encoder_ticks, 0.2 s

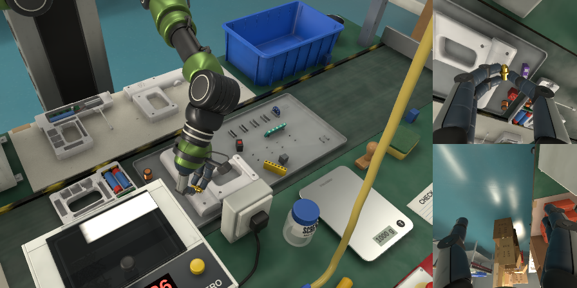R joints 92 -28 144 -42 -99 -91, -4 -461 994, -4 -31 -95, 99 -14 0, 126, tips 0 -75 146, 12 74 147, -12 74 147. L joints -12 21 64 34 -67 113, 600 58 813, -1 4 -100, 34 -94 -4, 7, tips 0 12 144, 12 -14 146, -12 -11 145. Torso joints 700. Base. Camera 1018 -201 1469, -55 41 -72, 57 82 4
3098,1728,3683,1571,919,1012,126,0,-75,146,12,74,147,-12,74,147,1913,2286,2781,2440,1284,3331,7,0,12,144,12,-14,146,-12,-11,145,700,0,0,2048

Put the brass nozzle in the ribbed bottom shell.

3098,1728,3683,1571,920,1012,126,0,-75,146,12,74,147,-12,74,147,1845,2340,2692,2464,1288,3276,0,0,3,141,12,-3,142,-12,-6,144,700,0,0,2048
